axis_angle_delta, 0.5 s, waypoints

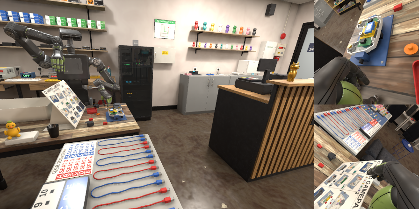R 424 -45 1106, 0 0 -100, 100 0 0, 96, tips 15 -12 123, 21 106 124, 4 106 125, -13 107 122, -28 104 102. L 403 252 780, 1 0 -100, -82 -58 -1, 15, tips 15 -26 124, 15 -68 125, 6 -44 75, -10 -40 66, -21 -39 60. Base. Camera 1747 137 1244, -86 40 -32, 41 91 4

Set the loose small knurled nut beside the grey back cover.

right position: 0.0 0.0 0.0
left position: -1.3 -0.1 -0.4; rotation: 0.08 0.06 1.00 7.1; thumb: 0.0 0.0 0.0; index: 0.0 0.0 0.0; middle: 0.0 0.0 0.0; ring: 0.0 0.0 0.0; little: 0.0 0.0 0.0
